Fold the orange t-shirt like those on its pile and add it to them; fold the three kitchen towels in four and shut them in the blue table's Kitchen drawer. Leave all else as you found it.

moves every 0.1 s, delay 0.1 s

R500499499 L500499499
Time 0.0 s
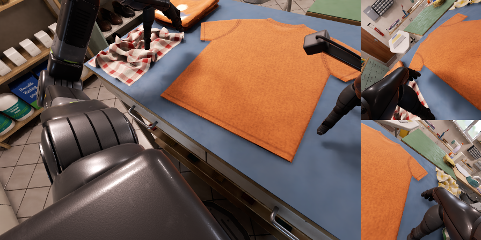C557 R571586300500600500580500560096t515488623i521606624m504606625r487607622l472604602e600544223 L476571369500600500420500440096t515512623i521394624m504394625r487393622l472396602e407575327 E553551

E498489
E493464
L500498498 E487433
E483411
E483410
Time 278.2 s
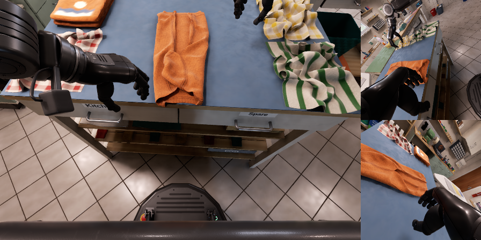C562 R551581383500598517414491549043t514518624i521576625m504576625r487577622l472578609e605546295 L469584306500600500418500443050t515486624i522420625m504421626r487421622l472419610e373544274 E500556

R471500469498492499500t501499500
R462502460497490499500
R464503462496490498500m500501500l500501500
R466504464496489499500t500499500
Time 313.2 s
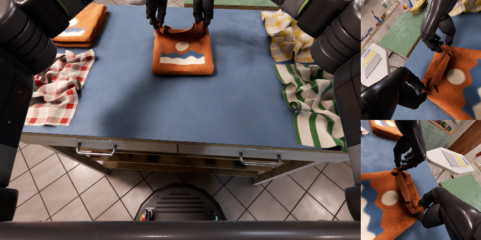C562 R519595392508599489444514582002t515540622i521557624m504558625r488554622l473556610e568549311 L480595393493599488448486416001t515465624i521450625m505449625r487454622l472451609e432550311 E500556

R500515510 L500514510
hold
hold
L500498497
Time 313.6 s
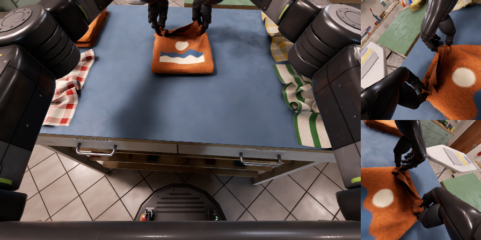C562 R518601395507599488444514582001t515541622i521557624m504557625r488554622l473556610e564551311 L480600397493599488448486416001t515465624i521449626m505449625r487454622l472451609e437551312 E500556

hold
hold
hold
hold
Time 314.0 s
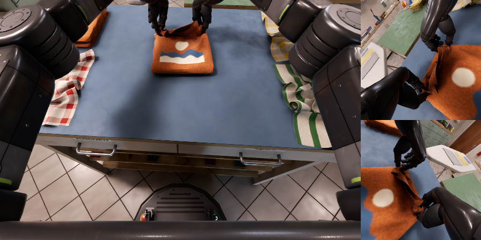C562 R518600395508599489444514582001t515541622i521557624m504557625r488554622l473556610e564551312 L480600397493599488448486416001t515465624i521449626m505449625r487454622l472451609e437551312 E500556

hold
R500500499501500500500 L500500499501500499500i499507498r500499500l500499500
R500501500502500501500t501505499 L500501500502500499500t500494499i500501499m499498500r500494500l499495500
R501502501503500502500t500502500i499498500m501500500r500502500l500502500 L499502500503500498500t500499500i500493500m499494500r500491500l500491500
R501501502503500502500t500496501i500502500m500503500r500506500l500506500 L499502500503500498500t500500501r500490500l500489500
R500500502503500502500t500490502i500505501m500506501r500508499 L499502500503500498500t500504501i500491500m500493501r501493500l500493500
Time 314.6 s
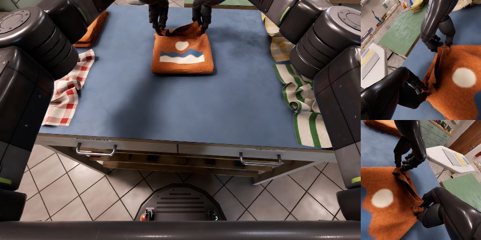C562 R519601396506599491444511582002t515540623i521558625m504557625r488555622l473557610e565552311 L480601398495599491448489415003t515463624i521445626m504445625r487447622l472445609e434553312 E500556

R499499502503500502500t500492502i500504501m500504501r500506500l500506500 L501501501503500498500t500503501i500495500m500496501r500495500l501495500
R501499502503500502500t500492501i500505500m500504500r500506500l500506500 L500500501503500498500t500504500i500496500m500495500r500495500l501496500
R501499502503500502500t500497500i500502500r500503500 L500499501503500498500t500501500i500499500m500498500
R501499502503500502500t500497500i500503500m500503500r500504500l500504500 L500499502504501498500t500503500i500498500m500497500r500496500l500496500
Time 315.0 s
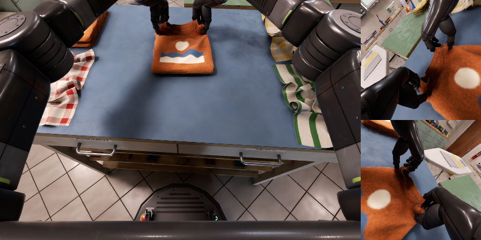C562 R519602398504600495444506583017t515531624i521563625m504563625r488563622l473565610e567553311 L480602399497600494447494415013t515467625i521439626m504439625r487440622l473437609e432554311 E500556

R500500502504500503500r500502500 L500499503504501498500t500502500l500498500
R500499503504500503500t500497500i500503500m500502500r500503500l500502500 L500500503503501498500t500503500i500497500m500497500r500497500l500497500
R501500503503500502500m500502500l500502500 L500499503503500498500i500499500l500499500
R501499504503500502500t500498500i500502500m500502500r500502500 L501499503503500498500t500503500i500497500m500497500r500497500l500497500
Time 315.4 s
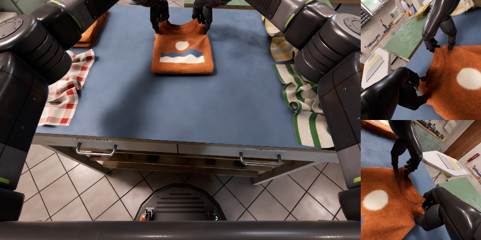C562 R518602400500600500444500583022t515528624i521566625m504565625r488566621l473568610e568554311 L480602401500600499446499416019t515470625i521436626m504436626r487436622l473434609e431555311 E500556

R501499504503500502500t500498500i500502500m500502500r500502500l500502500 L500499503504500498500t500502500i500498500l500498500
R501498504504500502500m500502500 L500500504504500498500t500503500i500496500m500497500r500497500l500496500
R501498504504501502500t500498500i500502500m500502500r500502500l500502500 L500500504504500498500i500498500r500499500l500498500
R500499504503500502500l500502500 L500499505503501498500t500503500i500497500m500497500r500497500l500497500
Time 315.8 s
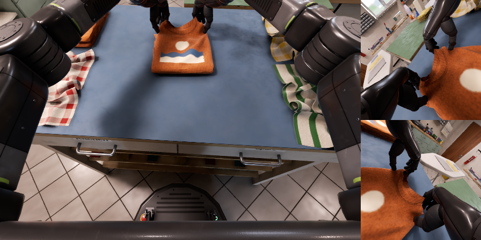C562 R519602402498600504444495583027t515526624i521568625m504568625r488569621l472570610e569556311 L481602403502600504446505416025t515473625i521433626m504433626r487433622l473431609e431557311 E500556

R501499504503500502500m500501500 L500498505503501498500
R500499502502500502500
L500499500
hold
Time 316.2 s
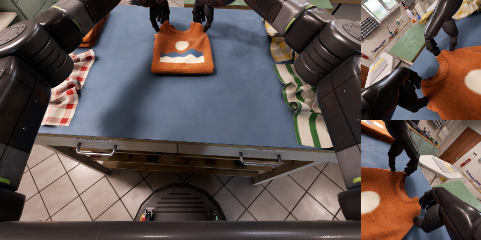C562 R519602404495600507444491583029t515525624i521569625m504569625r488570622l472572610e569556310 L481602405505600507446508416029t515475625i521431626m504431626r487430622l473429609e432557311 E500556

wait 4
R499499498
Re497497501
hold
hold
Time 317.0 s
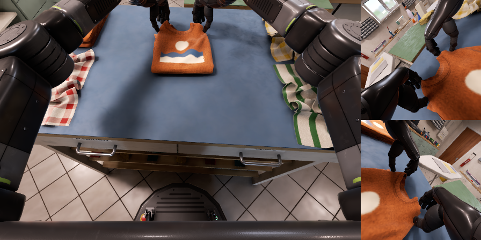C562 R519602404495600507444491583029t515525624i521569625m504569625r488570622l472572610e569556311 L481602405505600507446508416029t515475625i521431626m504431626r487430622l473429609e432557311 E500556

hold
R503498504501500501500t500499500i500501500m500501500r500501500l500501500 L498499504502500499500t500501500i500499500m500499500r500499500l500499500
R505498509503500502500t500498500 L496498509503500498500t500502500l500498500
R505498511504500502500i500501500m500501500r500501500 L494498511504500497500i500499500m500499500r500499500
R505499510504500502500t500498500i500501500m500502500r500501500l500502500 L494499508504500498500i500498500m500498500r500499500
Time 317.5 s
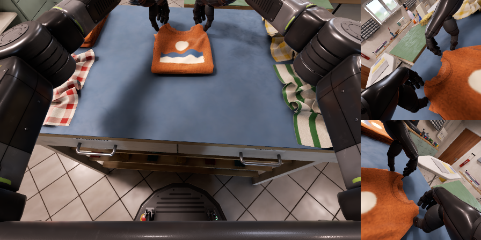C562 R520602406493599509444488582031t515524624i521570625m504570625r488571622l472572610e568556311 L480602408506599509446511417031t514476624i521430626m504430626r487429622l473427609e434557311 E500556

R505498507504500502500i500501500m500501500r500501500 L493499506504500498500r500499500l500499500
R505497503504500503500t500498500i500502500m500502500r500502500 L492497503503500498500t501502500r500498500l500498500
R506492500 L491492501502500498500i500499500
R507487498t500498500i500502500m500502500r500502500l500502500 L490486500t500502500i500499500m500499500r500498500
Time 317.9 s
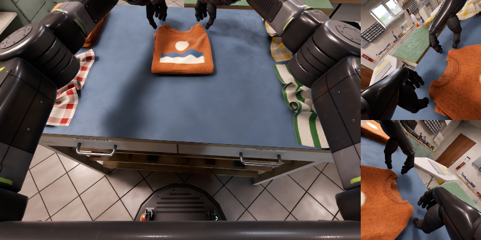C562 R522601409490599514445483582035t515522624i521572625m504572625r488572622l472574610e568557311 L477602410509599514446516417034t515478625i521428626m504428626r487428622l473426609e433558311 E500556

R508479496 L490479498i500499500m500498500l500499500
R510475495t500498500i500502500m500502500r500502500l500502500 L489475496t500502500i500498500r500498500l500498500e490485499
R511472495 L490472493m500498500e486485498
R512473494t500498500i500502500m500502500r500502500l500502500 L491472491t500502500
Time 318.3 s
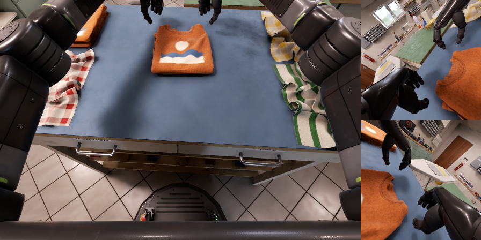C562 R525594409490598515445482581038t515520624i521574626m504574625r487574622l472576610e573554310 L473594410510599514446517417038t515480624i521427626m504426626r487426622l473424609e428553311 E500556

R511474490 L494475486t500502500i500498500m500498500r500499500l500499500
R511476485499500499500t500498500i500502500m500502500r500502500l500502500 L495476481499501501500t500502500r500498500l500498500
R509475476 L494476474t500502500i500498500
R508475468499499499500t500498500i500502500m500502500r500502500l500502500e533488489 L493475467499501501500t500502500m500499500r500498500l500498500
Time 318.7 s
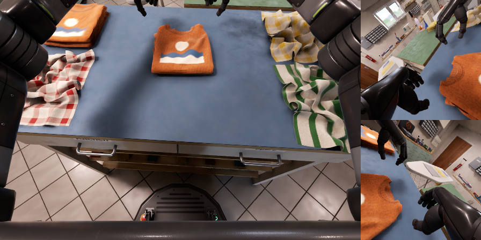C562 R529585405491599514445483582042t515518624i521576626m504576626r487576622l472578610e581550308 L471585405509599514446516418042t515482624i521425626m504424626r487424622l473422609e418550308 E500556

R507478461498499499500e536488485 L492478461499501501500i500498500m500498500
R505480459t500498500i500502500m500502500r500502500l500502500e534489483 L492480458t500502500r500498500l500498500
R504485459e532492482 L492484459498502500500i500498500m501498500
R503490461499499500500 L493489461498502500500
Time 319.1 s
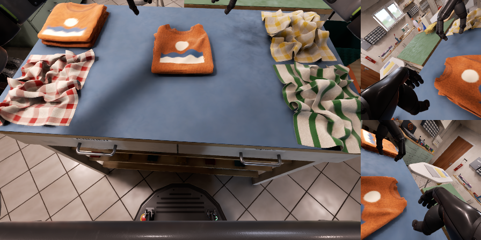C562 R532576391492599513444485581046t515516624i521578626m504578626r487578622l472580610e596545301 L468577391508599513445515418046t515484624i521423626m504423626r487422622l473420609e403547302 E500556

R503495463498498499500 L495495463
R502498465t500499500 L496498465498501501500t500501500r500499500l500499500e478497485
R502499466498498499500 L497499466498502501500e481497486
R502500466 L498499466e482497486
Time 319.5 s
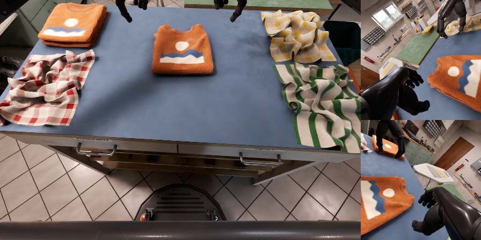C562 R533575377492599512443486581048t514516624i521578626m504579626r487579622l472580610e605545295 L466575377507599511443513419048t515484624i521422626m504422626r487421622l473419609e394546296 E500556

R501500466499498500500 L500500466499502500500
R500501466499498500500i500501500r500501500l500501500 L500501466499502500500m500499500
R500501466 L501501466499502501500
R499502466498498499500 L502502466498502501500
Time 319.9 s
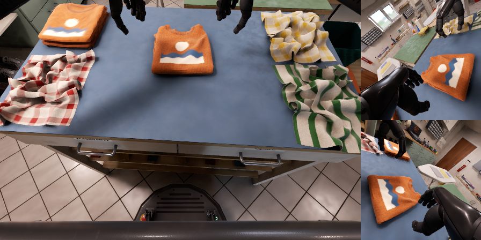C562 R533576364493599510440487579048t514515624i521579626m504579626r487579622l472581610e611545290 L465576364507599510441513420048t515485624i521422626m504421626r487421622l472419610e387547291 E500556

R498504466 L503504466
R498505468 L503504468
R499503478499499500500 L502503479499501500500
Re503498497 L501501490
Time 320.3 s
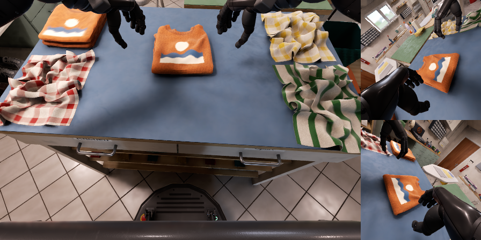C562 R533578352493599509439489579048t514515624i521579626m504579626r487580622l472581610e616546285 L466577352507599509440511421049t515485624i521422626m504421626r487421622l473419610e383548287 E500556

Le500497500
hold
hold
hold
